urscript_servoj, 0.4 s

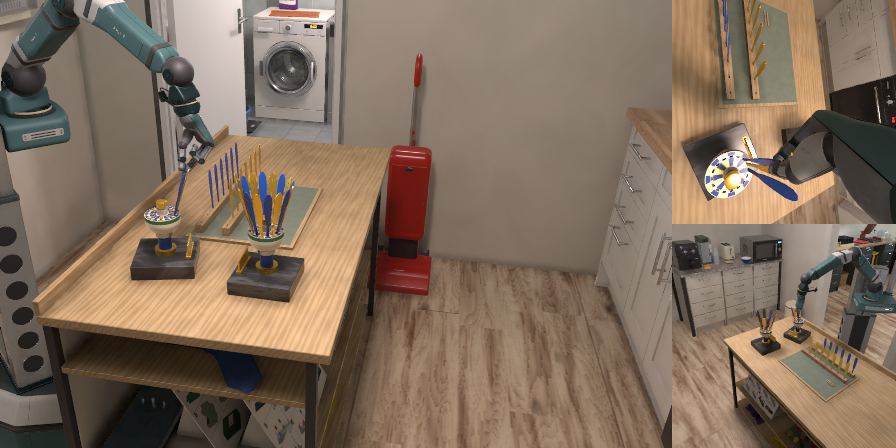R joints 67 41 79 47 -59, 274 -562 268, -52 -9 -85, 84 -23 -49, 0, tips 16 36 125, 17 50 125, 6 45 63. Torso joints 730. Base. Camera -400 -1989 882, 57 69 -45, 78 -62 3
servoj([1.1721, 0.7144, 1.3713, 0.8268, -1.0347])
rq_move(255)
set_thumb([0.016, 0.036, 0.125])
set_index([0.017, 0.050, 0.125])
set_middle([0.006, 0.045, 0.063])
set_torso([0.730])
set_base([0.000, 0.000, 0.0000])

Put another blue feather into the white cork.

servoj([1.1729, 0.7142, 1.3713, 0.8268, -1.0359])
rq_move(221)
set_thumb([0.016, 0.027, 0.125])
set_index([0.015, 0.064, 0.126])
set_middle([0.006, 0.044, 0.069])
set_base([0.000, 0.000, -0.0003])
